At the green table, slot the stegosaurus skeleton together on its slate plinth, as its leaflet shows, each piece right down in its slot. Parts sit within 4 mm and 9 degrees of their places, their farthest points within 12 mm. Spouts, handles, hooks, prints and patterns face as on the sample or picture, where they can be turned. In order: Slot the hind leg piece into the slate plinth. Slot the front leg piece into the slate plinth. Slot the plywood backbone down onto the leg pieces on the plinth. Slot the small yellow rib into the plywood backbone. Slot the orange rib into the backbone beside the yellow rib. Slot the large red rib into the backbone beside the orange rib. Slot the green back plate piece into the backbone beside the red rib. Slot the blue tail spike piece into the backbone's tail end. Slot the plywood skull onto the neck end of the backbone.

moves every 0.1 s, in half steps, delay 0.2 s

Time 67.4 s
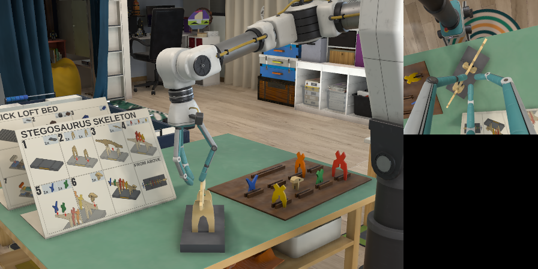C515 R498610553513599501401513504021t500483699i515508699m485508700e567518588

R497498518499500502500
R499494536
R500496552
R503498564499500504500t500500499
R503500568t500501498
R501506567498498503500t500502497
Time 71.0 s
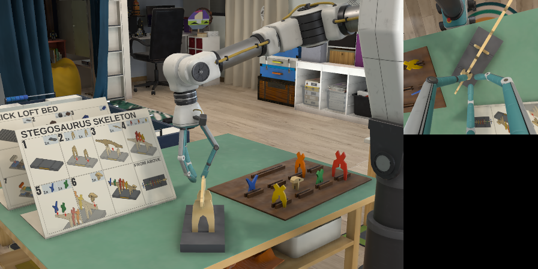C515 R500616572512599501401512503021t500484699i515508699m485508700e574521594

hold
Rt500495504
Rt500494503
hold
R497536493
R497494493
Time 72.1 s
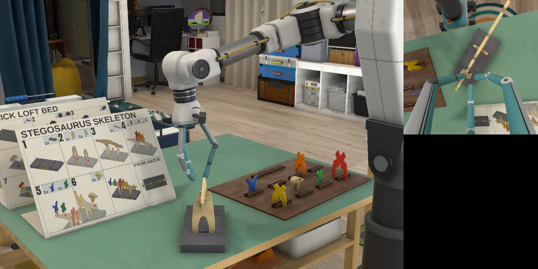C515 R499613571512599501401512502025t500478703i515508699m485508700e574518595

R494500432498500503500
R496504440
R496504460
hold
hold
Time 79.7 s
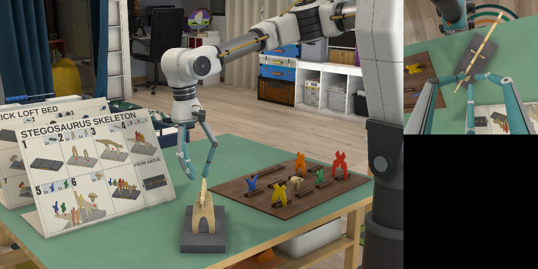C515 R499612565512599501401512503023t500481701i515508699m485508700e573517594

R495506438497500500500
R495510445
R494510461
hold
hold
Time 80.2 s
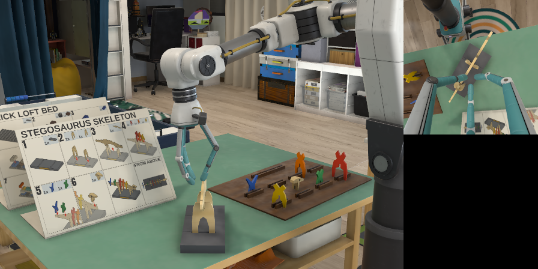C515 R499610554511599500401511503021t500484699i515508699m485508700e570518591

Rt500498501
R497512498
hold
hold
R496504495
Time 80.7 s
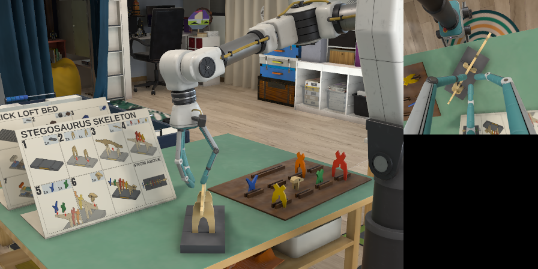C515 R499611551511599499401511503022t500482700i515508699m485508700e569519590

R497502488
R498508486
R497514490
R498520496
R497522500
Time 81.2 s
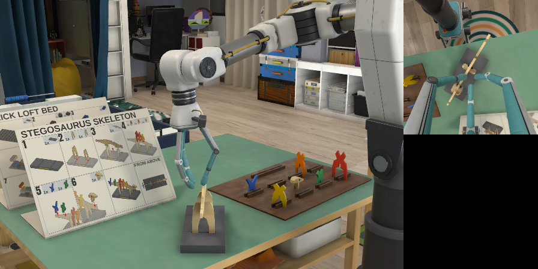C515 R499612550511599499401511503022t500482700i515508699m485508700e569519590

R497524505
R497524505
R495524507t500501500e512502511
R497524508e512502511
R497520508e509496511
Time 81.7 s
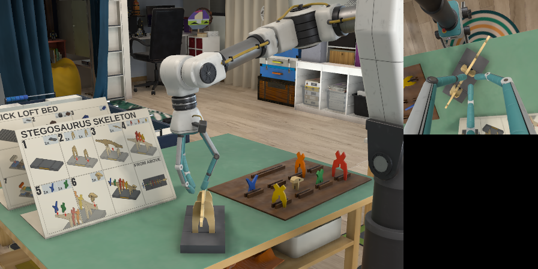C515 R499615550511599499401511503022t500482700i515508699m485508700e569521589

Re512498514
hold
Rt500499501
hold
hold
R497514508
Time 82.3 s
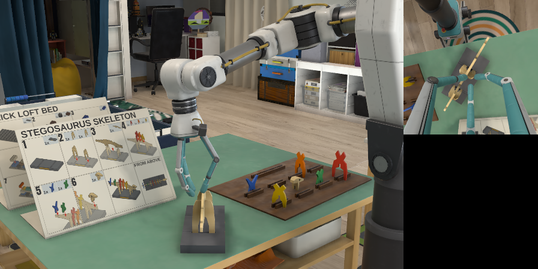C515 R499616550511599499401511503021t500483700i515508699m485508700e569521589

R496518509t500498500
R496522512
R498524513t500498501
hold
hold
Rt500498502
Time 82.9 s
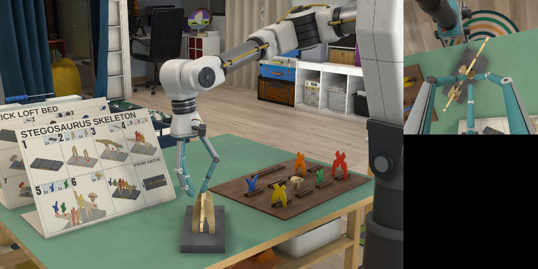C515 R499617550511599499401511503021t500483698i515508699m485508700e569522589

hold
Rt500498503
hold
Rt500497503
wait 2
R498506513500500503500t500496502
R498488520499500502500
R499484539
R500486559502500501500
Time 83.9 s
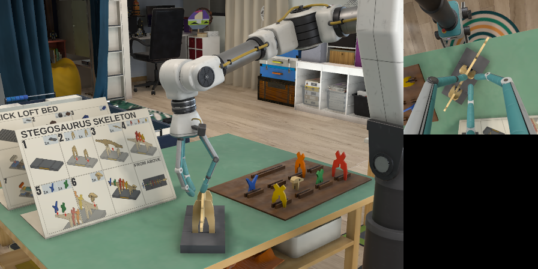C515 R499617550511599498401512503021t500483700i515508699m485508700e569522589

R503496568t500501499
R500502572502502501500t500502499
R499506573502502501500t500502499e533490533
R498510568e531490529
R497522552t500501499e522496521
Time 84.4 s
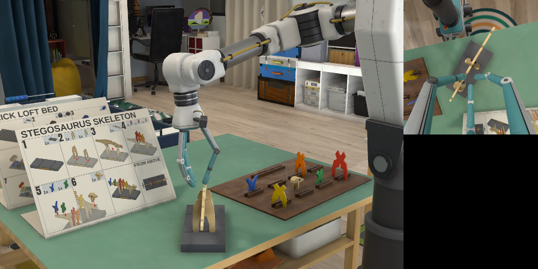C515 R500614561511599498401511504023t500481700i515508699m485508700e573520594

R498530533
R498528516
hold
R496508502
hold
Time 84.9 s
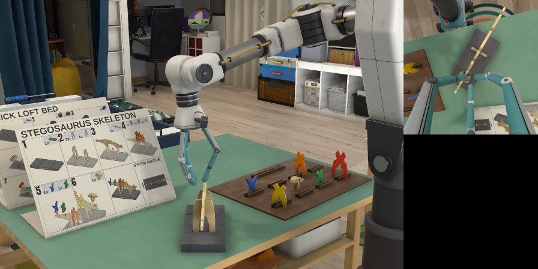C515 R500618571510599499401510504022t500483699i515508699m485508700e575521596

hold
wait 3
R498510506
R500516510
R500522510
R498524506
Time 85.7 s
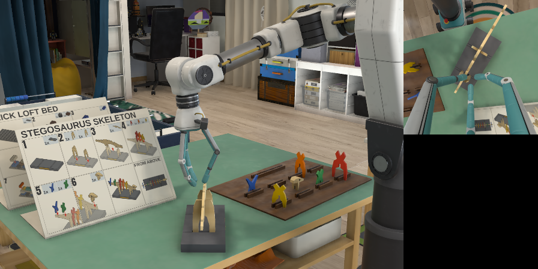C515 R500618571510599499401510504021t500483699i515508699m485508700e575521596

R497526498t500499501
R494522491
R494518491
hold
Rt500498501
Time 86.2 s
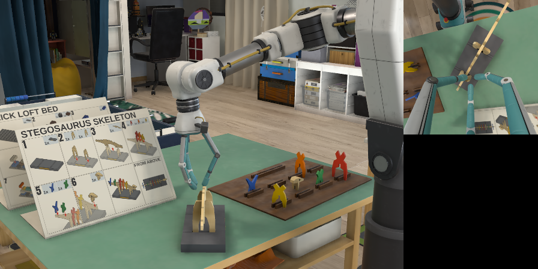C515 R500621572510599499401510504021t500484699i515508699m485508700e575523595

hold
Rt500498502
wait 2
R498496496
R496478492502500501500
R496466478
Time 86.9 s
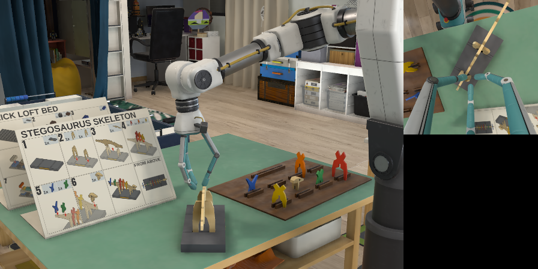C515 R500621572511599499401511504021t500483700i515508699m485508700e575523595

R496462465
R497476449t500501499
R496490440
R494500437e487490491
R493502434498498499500
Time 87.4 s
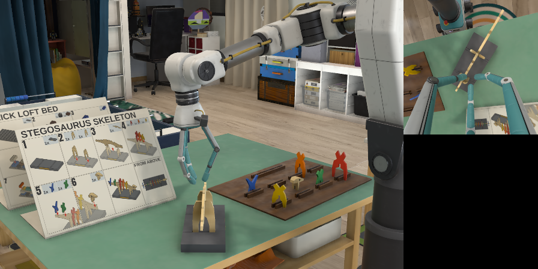C515 R500615565510600500401510504022t500482700i515508699m485508700e575520595

R495504442
R495504452
R497504470
R496504485
hold
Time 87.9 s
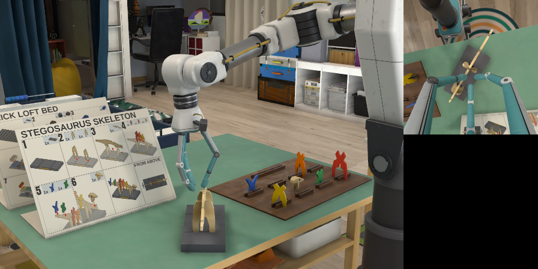C515 R499614553510599500401510504022t500483700i515508699m485508700e571519591

hold
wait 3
R498510499
R500516497
R500522497
R497522498
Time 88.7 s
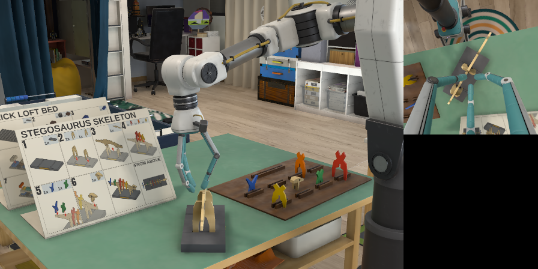C515 R499615552510599499401510504022t500483700i515508699m485508700e570520591

R496522502
R497526505
R497532508
R496536509
hold
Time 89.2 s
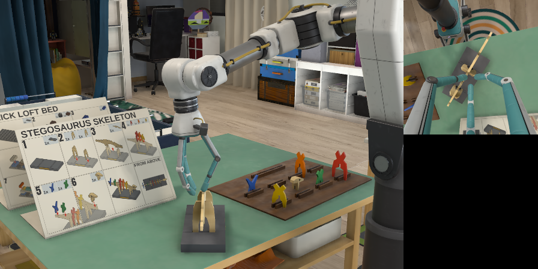C515 R500617552510599499401510503021t500484698i515508699m485508700e570521590

R496534509502500501500
Rt500498503
hold
Rt500498504
hold
